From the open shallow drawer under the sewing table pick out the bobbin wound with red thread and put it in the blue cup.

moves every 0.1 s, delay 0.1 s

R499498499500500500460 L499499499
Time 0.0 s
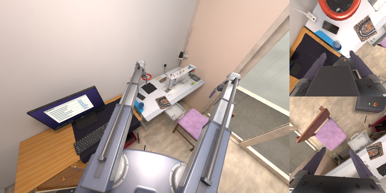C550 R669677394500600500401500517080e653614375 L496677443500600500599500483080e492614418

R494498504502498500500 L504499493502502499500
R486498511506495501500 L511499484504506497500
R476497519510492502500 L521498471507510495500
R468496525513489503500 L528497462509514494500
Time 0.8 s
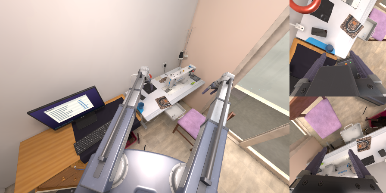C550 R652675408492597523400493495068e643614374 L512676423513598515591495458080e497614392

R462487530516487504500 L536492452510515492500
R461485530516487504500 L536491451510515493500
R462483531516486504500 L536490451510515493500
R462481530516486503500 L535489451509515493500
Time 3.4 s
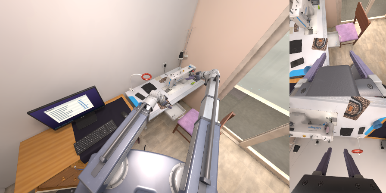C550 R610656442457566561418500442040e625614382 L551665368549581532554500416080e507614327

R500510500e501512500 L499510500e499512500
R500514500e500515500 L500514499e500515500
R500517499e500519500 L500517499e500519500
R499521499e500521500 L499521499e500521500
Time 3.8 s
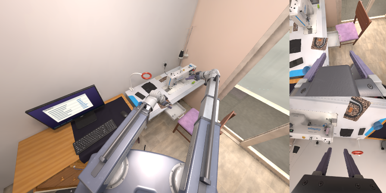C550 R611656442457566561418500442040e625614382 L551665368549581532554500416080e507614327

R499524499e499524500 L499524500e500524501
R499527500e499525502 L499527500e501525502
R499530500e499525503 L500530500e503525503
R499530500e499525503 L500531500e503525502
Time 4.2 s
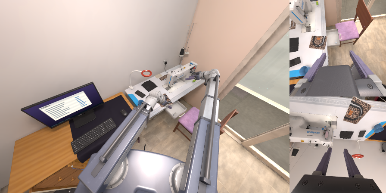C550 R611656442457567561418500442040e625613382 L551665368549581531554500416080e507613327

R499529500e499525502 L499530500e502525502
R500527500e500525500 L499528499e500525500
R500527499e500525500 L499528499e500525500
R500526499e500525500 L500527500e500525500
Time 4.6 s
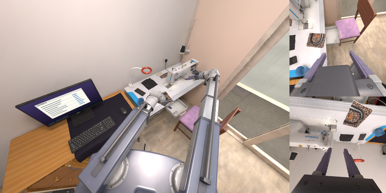C550 R611657443457568560418500442040e625614383 L551666368548582531554500416080e507614328

R499526499e500525500 L499527500e500525501
R499528500e499525501 L499529500e500525501
R499527500e500525501 L499527499e500525500
R499527500e500525501 L500527500e500525500
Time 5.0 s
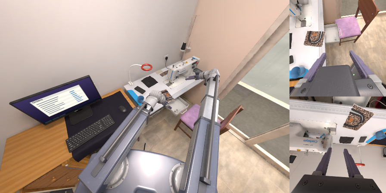C550 R610657442457568560418500442040e625614383 L551666368548582531554500416080e507614328

R500527499e500525500 L500527500e500525500
R500527499e500525500 L499528500e501525501
R500528500e500525501 L499529499e501525501
R499528500e500525501 L499529499e501525501
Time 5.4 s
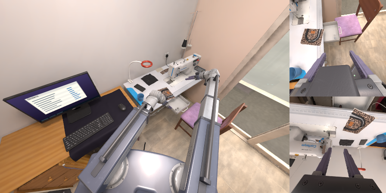C550 R611657442457568560418500442040e625614383 L551666368548582531554500416080e507614328

R499527500e500525500 L500527500e500525500
R499527499e500525500 L500527500e500525500
R500527500e500525500 L499528500e500525500
R500527500e500525500 L499528499e500525501
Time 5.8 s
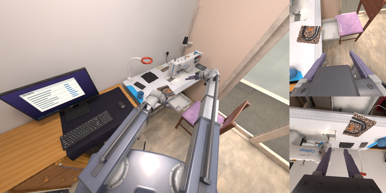C550 R610657442457568560418500442040e625614383 L551666368548582531554500416080e507614328

R500527500e500525501 L499529500e500525501
R499527499e500525500 L500528500e500525501
R499527499e500525500 L500528500e500525501
R499527500e500525500 L499527499e500525500
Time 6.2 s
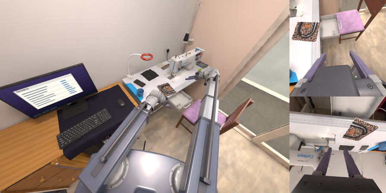C550 R610657442457567560418500442040e625614383 L551666369548582531554500416080e507614328

R499528500e500525501 L499528499e500525500
R500527500e500525500 L499527500e500525500
R500527499e500525500 L500528500e501525501
R500526500e500525500 L500527500e500525501
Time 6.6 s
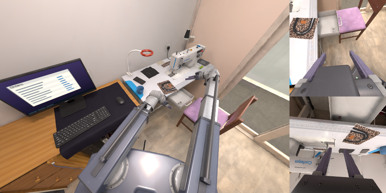C550 R611657442457568560418500442040e625614383 L551666368548582531554500416080e507614328

R499527500e499525500 L500528500e501525501
R499527500e500525501 L499528500e500525501
R499527499e500525500 L499528500e500525500
R500527499e500525500 L499528499e500525500
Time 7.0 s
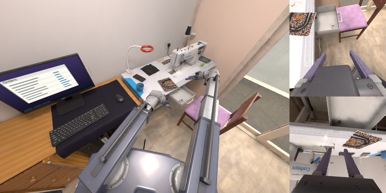C550 R610657442457567560418500442040e625614383 L551666369548582531554500416080e507614328

R500527500e500525500 L500527499e500525500
R500525500e501525500 L500525500e499525499
R499522500e501525498 L500522500e497525499
R499517499e501521498 L499518500e497521498
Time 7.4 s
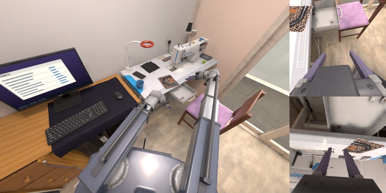C550 R611657442457567560418500442040e625613383 L551666368549582531554500416080e507613328

R499512500e501515499 L499513499e498515499
R500508500e500509500 L499508500e499509500
R500504500e500506500 L500504500e500506500
hold
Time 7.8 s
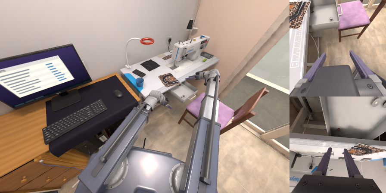C550 R611656443457566561418500442040e625614382 L551665368550581532554500416080e507614327

hold
hold
R499501500 L499501499
R499506500e500507500 L499506499e499507500
R499514500e500515500 L499514500e499515500
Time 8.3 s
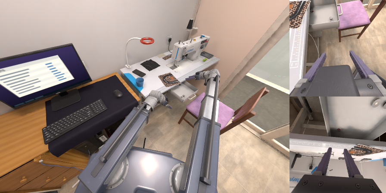C550 R610656442457566561418500442040e625614382 L551665368549581532554500416080e507614327

R500522500e500521501 L500522500e501521501
R500529500e499525502 L500529500e503525502
R500531500e499526502 L500531500e503526502
R499529499e499525501 L499529500e502525502
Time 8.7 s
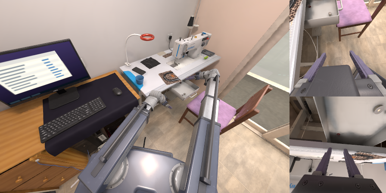C550 R611657443457567560418500442040e625614383 L551666368548582531554500416080e507614328

R499528499e500525500 L499528500e500525501
R500526499e500525500 L499527499e500525500
R500527500e500525500 L500528500e500525500
R500523500e501525499 L500524500e499525499
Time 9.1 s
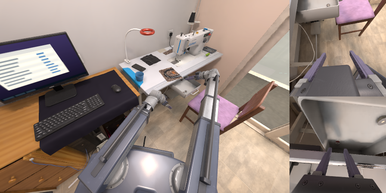C550 R610657442457567560418500442040e625613383 L551666368548582531554500416080e507613328

R499516500e501521498 L500517500e497521498
R500507500 Le497511498
hold
hold
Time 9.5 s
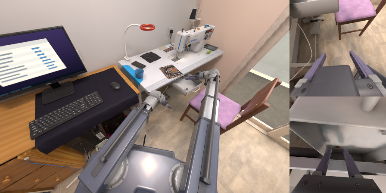C550 R610656443457566561418500442040e625614382 L551665368550581532554500416080e507614327

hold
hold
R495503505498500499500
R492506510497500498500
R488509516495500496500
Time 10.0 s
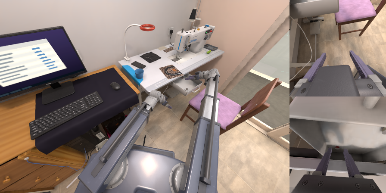C550 R609657444457568560418500442040e624614385 L551665368549581532554500416080e507614327

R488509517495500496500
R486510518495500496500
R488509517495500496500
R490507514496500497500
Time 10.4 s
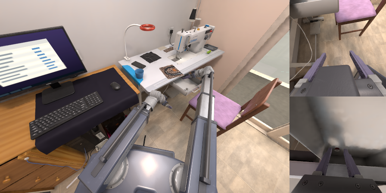C550 R604661451461574555418500442040e618614394 L551665368549581532554500416080e507614327

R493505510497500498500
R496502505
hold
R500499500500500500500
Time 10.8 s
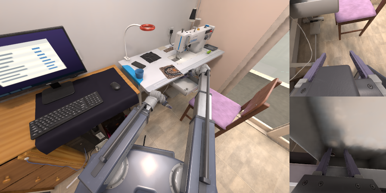C550 R603663454463577552419500442040e616614398 L551665368549581532554500416080e507614327

hold
hold
R504496492502500501460
R508493484504500502500
R512490475505500504500
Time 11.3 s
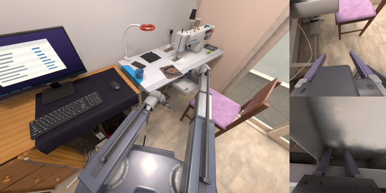C550 R604662452462576553418500442040e618614395 L551665368549581532554500416080e507614327

R513489471505500504500
R514491467504500503500
R512494465503500502500
R512498463
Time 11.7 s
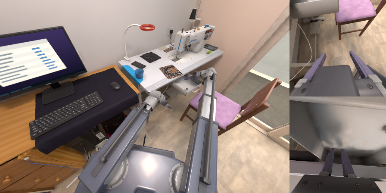C550 R609659441459571558418500442012e623614381 L551665368549581532554500416080e507614327

R511500462500500500500
R511501462499500499500
R510501463
R509501470
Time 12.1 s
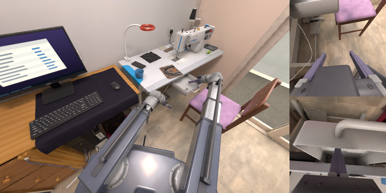C550 R613659427459571558418500442000e626614368 L551665368549581532554500416080e507614327

R506500479
R503500489
R500500496
hold
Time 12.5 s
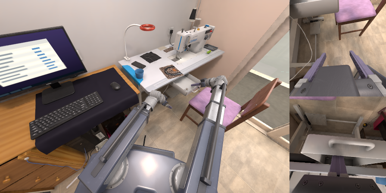C550 R615659419460571557418500442000e627614363 L551665368549581532554500416080e507614327

hold
R500500500500500500500
R501500499
R501499497
R502499496
R502499496
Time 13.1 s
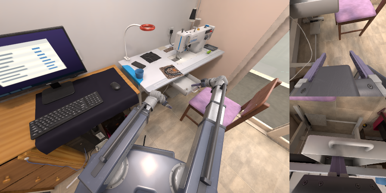C550 R616659419459571557418500442000e627614362 L551665368549581532554500416080e507614327

R503500495
R504500494
R504499494
R504499494
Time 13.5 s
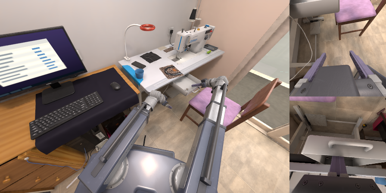C550 R616659418460572557419500442000e628614362 L551665368549581532554500416080e507614327

R504499494
R505499493
R505499493
R505499492
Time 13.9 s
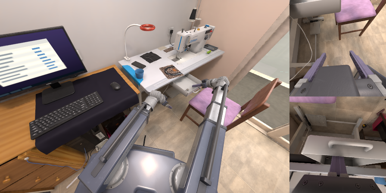C550 R617659417459572557419500442000e628614361 L551665368549581532554500416080e507614327

R505499492
R506499492
R506499492
R506499492
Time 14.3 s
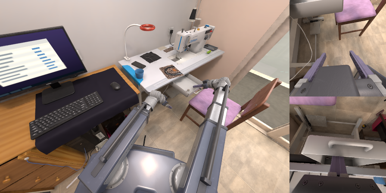C550 R619659415459572557419500442000e629614359 L551665368549581532554500416080e507614327

R506499492
R506499492
R506499491
R506499492
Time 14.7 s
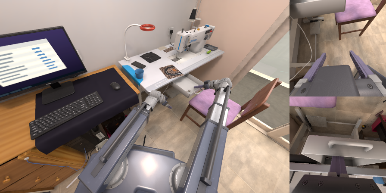C550 R620659412459572557419500442000e631614357 L551665368549581532554500416080e507614327

R505499492
R505499492
R506499492
R506499492
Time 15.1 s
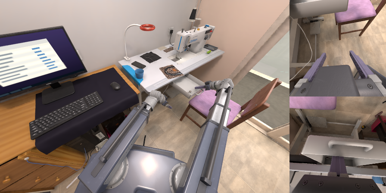C550 R622659411460572557419500442000e632614355 L551665368549581532554500416080e507614327

R506499491
R507499490
R500499499500500500500
hold
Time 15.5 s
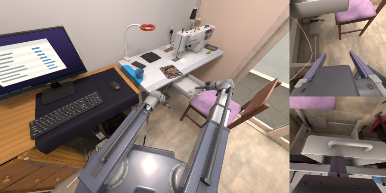C550 R622659410460572557419500442000e632614355 L551665368550581532554500416080e507614327

R500499500 L500499500
hold
R501499499 L500500500
L500500500
R501499499501500500530
R500495503503501501500
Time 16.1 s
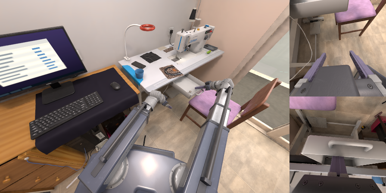C550 R622659411460572557419500442000e632614356 L551665369549581532554500416080e507614328

R499489511506501503500
R497480520510502506500
R495473528513502507500
R493468531515503508500
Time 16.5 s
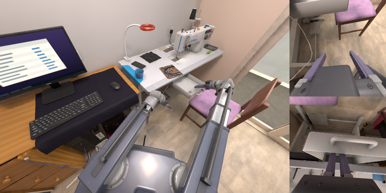C550 R621656414458567562418501443015e632614356 L551665368549581532554500416080e507614327

R493466533516503508500
R493465532516503508500
R492464532516503508500
R490464532516504508500
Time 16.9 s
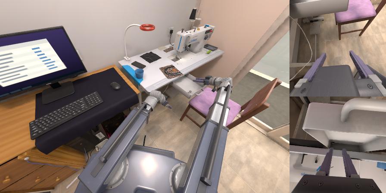C550 R618643428454546576415503447030e632614361 L551665368549581532554500416080e507614327

R488463531516505507500
R487465528515506506500
R488469524513506506500 L499499500
R491478517503507516500
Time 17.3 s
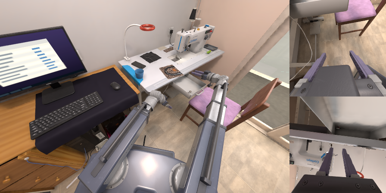C550 R614630439456525586412506453030e627614365 L551665368549581532554500416080e507614327

R495488508490509532500
R499495502480511546500
R500498499476512552500
R500499500475511553500
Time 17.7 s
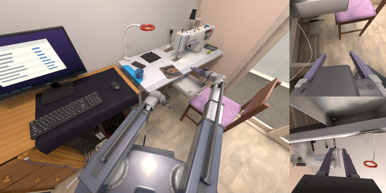C550 R612626443458519589411470464030e625614366 L551665368549581532554500416080e507614327

R499499500475511552500
R500499500475511552500
R499499499475511552500
R500499499475511553500
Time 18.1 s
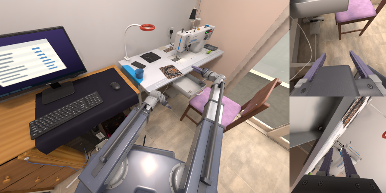C550 R612627443458519589451413495030e625614366 L551665368549581532554500416080e507614327

R500499500475512553500
R500499500474512553500
R499500500475511553500
R499499500475511553500
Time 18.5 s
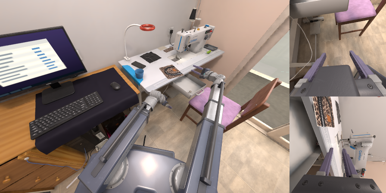C550 R613627443458519589528410533030e625614366 L551665368549581532554500416080e507614327

R499499500475511553500
R499499499475511553500
R500499499475511553500
R500499499480509541500
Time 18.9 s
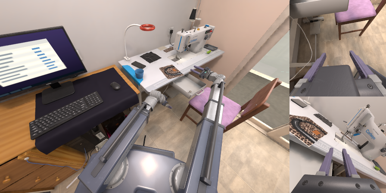C550 R612627443457519588581464547030e626614366 L551665368549581532554500416080e507614327

R500499500489505522500
hold
hold
hold
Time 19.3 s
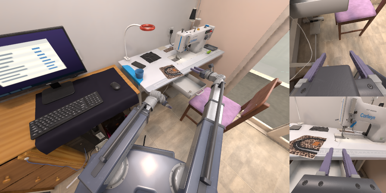C550 R613627443457520588589494544030e626614366 L551665368549581532554500416080e507614327

hold
R499498500
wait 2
R499498500500500500500
R499501500 L500501500
R500507500e500509500 L500508500e500509500
R500516500e501517500 L500517500e500517500
R500525500e500523500 L500525500e501523501
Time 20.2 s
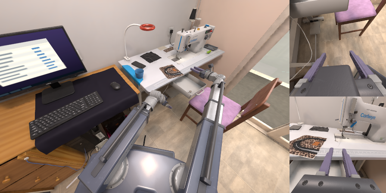C550 R612627443457519588589494544030e626615366 L551665369549581532554500416080e507615327

R499530500e500525501 L500530500e503525502
R499530500e500525501 L499531500e503525502
R500528500e500525500 L499529500e501525501
R500527499e500525500 L499529499e501525500
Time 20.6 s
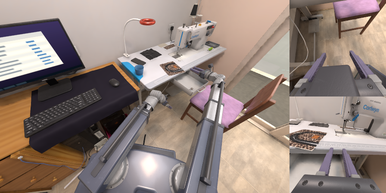C550 R612628443458521588589494544030e625616366 L551666369548582531554500416080e507616328

R500524499e500525500 L500526499e499525499
R499518500e500524499 L500520500e497524498
R500509500 Le497514498
hold
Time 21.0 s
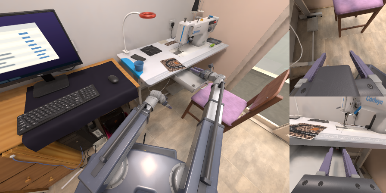C550 R612627443457519588589494544030e625615366 L551665368549581531554500416080e507615327

hold
R499499500
hold
R499499500
R499500501
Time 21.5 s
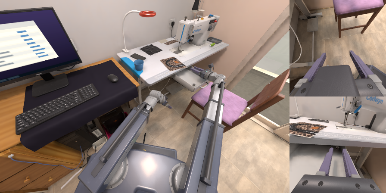C550 R612627443457520588589494544030e625614366 L551665369549581532554500416080e507614327

R498501502499500499500
R498503504
R498503504498500499500
R498503505
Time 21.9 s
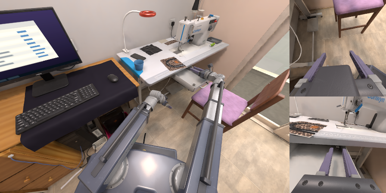C550 R612628444458521588589494544030e625614368 L551665369549581532554500416080e507614327

R497503505498500499500
R497503505
R497504504498500499500
R497504504
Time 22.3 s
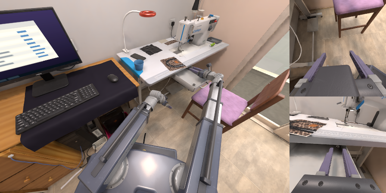C550 R611629445458523588589494545030e624614369 L551665369549581532554500416080e507614327

R497503505498501499500
R497503505
R498503505499500499500
R498503504499500499500
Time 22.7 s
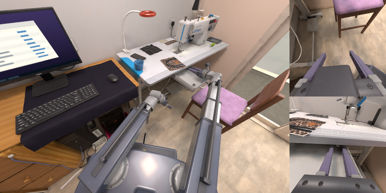C550 R610631448459526587590494544030e623614371 L551665369549581532554500416080e507614327

R498503504498500499500
R497503504
R497503505498500499500
R497503505
